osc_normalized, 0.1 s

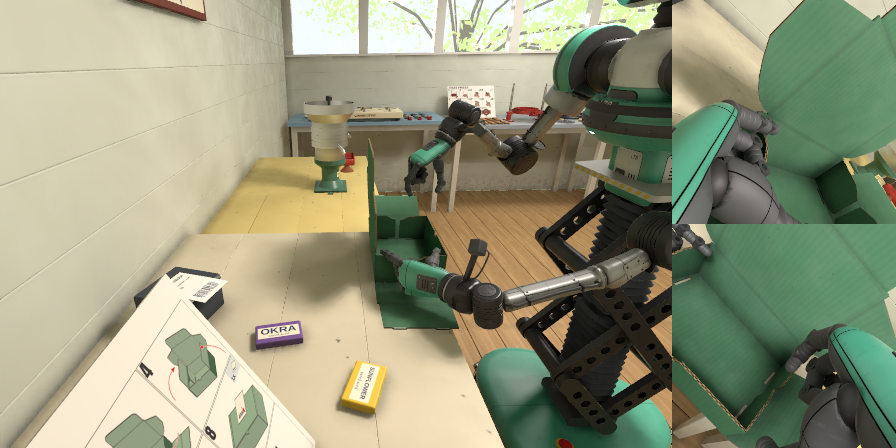R 470 -98 149, -1 0 -100, 97 25 -1, 43, tips 15 7 119, 15 86 120, 6 43 74, -10 40 66, -21 39 59. L 541 108 76, -3 -100 -6, -100 3 1, 72, tips 17 12 123, 15 -106 124, 6 -43 74, -10 -40 67, -22 -39 60. Base. Camera 703 855 470, 0 -92 -40, -100 1 -1

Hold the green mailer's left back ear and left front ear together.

[0.011, -0.146, 0.011, 0.001, 0.008, 0.023, 0.11, 0.000, 0.000, 0.000, 0.000, 0.000, 0.000, 0.000, 0.000, 0.000, 0.000, 0.000, 0.000, 0.000, 0.000, 0.000, 0.000, 0.000, 0.000, 0.000, 0.000, 0.000, -0.49, -0.008, -0.001, 0.001, 0.000, 0.000, 0.000, 0.000, 0.000, 0.000, 0.000, 0.000, 0.000, 0.000, 0.000, 0.000, 0.000, 0.000, 0.000]
